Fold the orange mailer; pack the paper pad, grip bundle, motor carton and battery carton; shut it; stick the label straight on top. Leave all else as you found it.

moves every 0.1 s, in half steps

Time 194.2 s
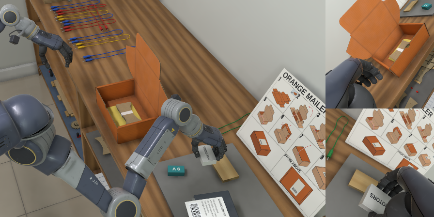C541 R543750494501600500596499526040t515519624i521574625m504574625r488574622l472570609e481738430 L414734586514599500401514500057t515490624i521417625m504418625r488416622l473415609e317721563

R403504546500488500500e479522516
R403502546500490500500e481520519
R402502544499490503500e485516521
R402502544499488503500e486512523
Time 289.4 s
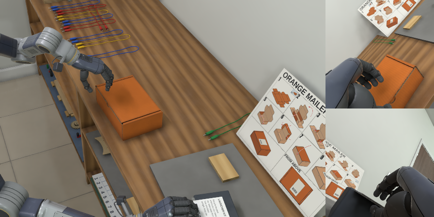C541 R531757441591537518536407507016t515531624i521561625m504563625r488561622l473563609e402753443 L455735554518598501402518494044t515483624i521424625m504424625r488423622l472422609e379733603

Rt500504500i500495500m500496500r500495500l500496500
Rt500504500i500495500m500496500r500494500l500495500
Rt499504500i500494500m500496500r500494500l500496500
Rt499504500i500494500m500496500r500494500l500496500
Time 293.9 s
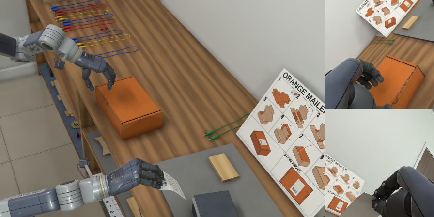C541 R506728452586547520545412511000t515541624i522550625m504553624r488546620l473549609e379756428 L457735556516599501401516498044t515483624i521424625m504424625r488423622l472422609e378732604

R475504602500492500500 L509500521499510503500
R476502599501494497500 L509500518501510502500
R476502599501494497500 L507500519501508502500
R474504600499492498500 L507498519500508504500
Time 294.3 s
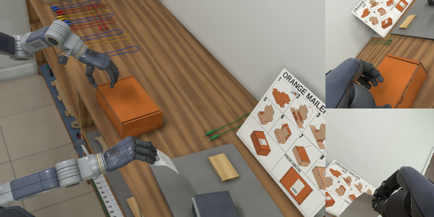C541 R501729474585546525544411513000t515541624i522550625m504553624r488546620l473549609e377759441 L459736561514599500401514505044t515483624i521424625m504424625r488423622l472422609e376731606

R475504597500492500500 L509498518500510504500
R477502593500494500500e499502532 L508500516501510502500
R479502592501494497500e503502527 L506500517501508502500
R477502591501494497500e504502528 L505500516501508502500
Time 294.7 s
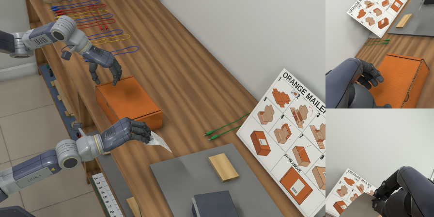C541 R497730495584545529543411515000t515541624i522550625m504553624r488546620l473549609e376760448 L461736565511599500401511512044t515483624i521424625m504424625r488423622l472422609e376729608

R476504592500492500500e506500527 L507500515501508502500
R477502591500492500500t503516494m501493496e510498527 L508498516499508503500
R479502592502494499500e511498531 L508498516499508503500
R475502597502494499500 L509500518501508502500
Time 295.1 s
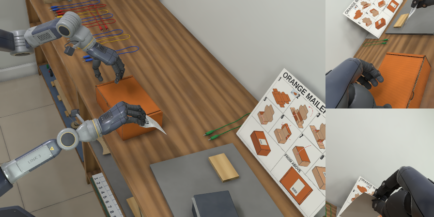C541 R492731515583545533542411517000t515541624i522550625m505553624r488546620l473549609e378760455 L463736568509600499402509518044t515483624i521424625m504424625r488423622l472422609e376728609

R474502600500492500500 L509500518501508502500
R474500600501492497500 L509500518499508503500
R474502600501492497500 L508498516499510503500
R474504600500492500500 L508498516502510503500
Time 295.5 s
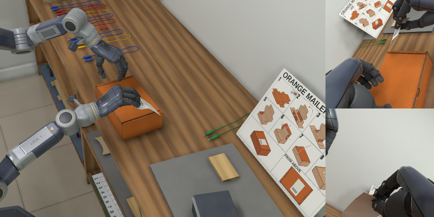C541 R487732538581544538540410519000t515541624i522550625m505553624r488546620l473549609e382758462 L465736573507600499403507525044t515483624i521424625m504424625r488423622l472422609e376726610

R476502599500494500500 L509500518502508503500
R476502599502494499500 L508500516501508502500
R474508588502492499500 L508498516501510502500e504486507
R472524556 L509498518499510503500e507482507
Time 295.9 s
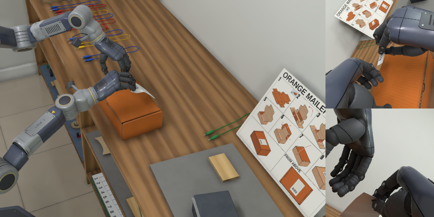C541 R482733560579544542539410520000t515541624i522550625m505553624r488546620l473549609e387755471 L468736577505600499405505532044t515483624i521424625m504424625r488423622l472422609e377723611

R473540525 L508500516499508503500
R471552500500498500500 L510498515501508502500
R472554487 L510498515502510503500
R476546485 L508500516502510503500
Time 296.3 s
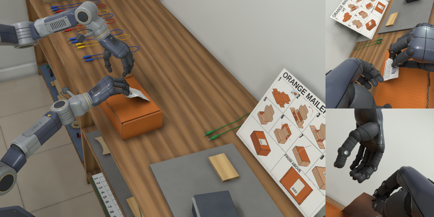C541 R476744562579544543538410521000t515541624i522550625m505553624r488546620l473549609e385757468 L470737581502600499408503538044t515483624i521424625m504424625r488423622l472422609e379720612

R480538487 L508500516501508502500
R480536487 L509498518501508502500
R484530489 L507498515499508503500
R491516494
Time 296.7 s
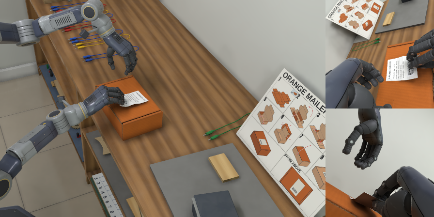C541 R472752560579544543538410521000t515541624i522550625m505553624r488546620l473549609e383758464 L472737585500600499410501544044t515483624i521424625m504424625r488423622l472422609e381718612

hold
R498500497
hold
hold
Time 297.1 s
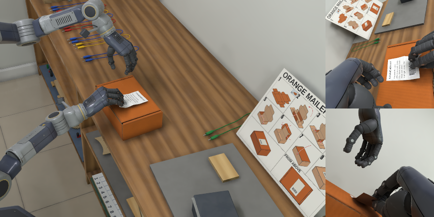C541 R472752560579544543538410521000t515541624i522550625m505553624r488546620l473549609e383758464 L472737585500600499411501545044t515483624i521424625m504424625r488423622l472422609e381718612

hold
R501498497
R502500496 L501498497
hold
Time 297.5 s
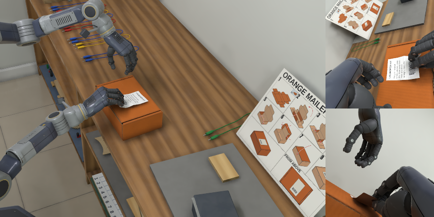C541 R472752560579544543538410521000t515541624i522550625m505553624r488546620l473549609e383758464 L472737585500600499410501545044t515483624i521424625m504424625r488423622l472422609e381718612

hold
L498500497
hold
R493498500500508500500
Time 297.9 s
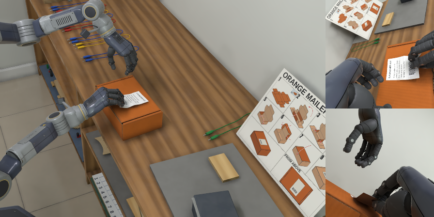C541 R472752560579544543538410521000t515541624i522550625m505553624r488546620l473549609e383758464 L472737585500600499410501545044t515483624i521424625m504424625r488423622l472422609e381718612

R487498501500516500500
R488498503500512500500
hold
Rt503516494r500498499
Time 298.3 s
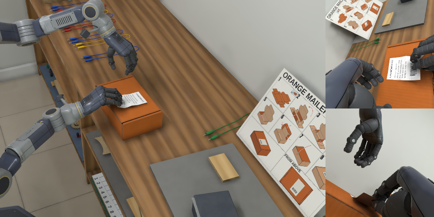C541 R471752560582544537540410518000t515541624i522550625m505553624r488546620l473549609e383757466 L472737585500600499410501545044t515483624i521424625m504424625r488423622l472422609e381718612

L498498497503500501500
R498498497
L500498496
L510512482501500502500
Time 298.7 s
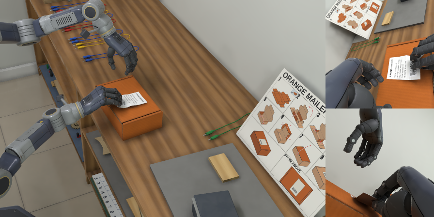C541 R471752560582544537540410518000t516541624i522550625m505552624r488546620l473549609e383758466 L472737585500600500411500545044t515483624i521424625m504424625r488423622l472422609e382718612

L522530464502500506500
L527540454504500509500
L529542453506500510500
Rr501498499 L525540458505500508500
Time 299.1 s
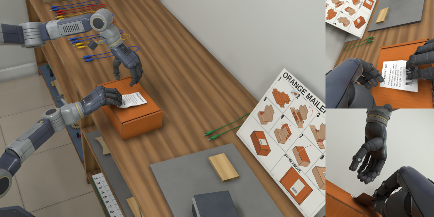C541 R471752560582544537540410518000t516541624i522550625m505552624r488546620l473549609e383758466 L478745577493600503411493545044t515483624i521424625m504424625r488423622l472422609e389718608

L519538464503500505500e526498481
L510536475502500503500
L500532486
L495528492
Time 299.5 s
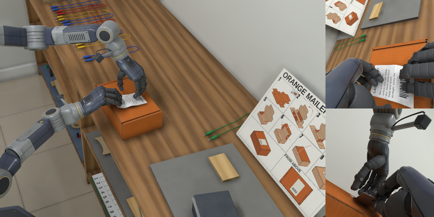C541 R471752560582544537540410518000t516540624i522550625m505552624r488545620l473549609e383758466 L480753571490599505411489545044t515483624i521424625m504424625r488423622l472422609e392719604

L492524495
L492520498
L488526500
L487532501
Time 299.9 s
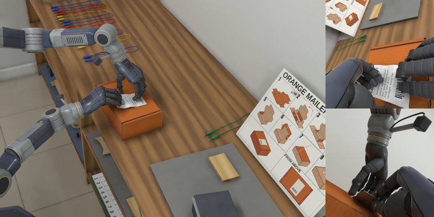C541 R471752560582544537540410518000t516540624i523550626m505551623r488545620l473549609e383757466 L480755571493600504411492544043t515483624i521424625m504424625r488423622l472422609e390721604

L485538503
L485540503
Li501499502
Lm500500501
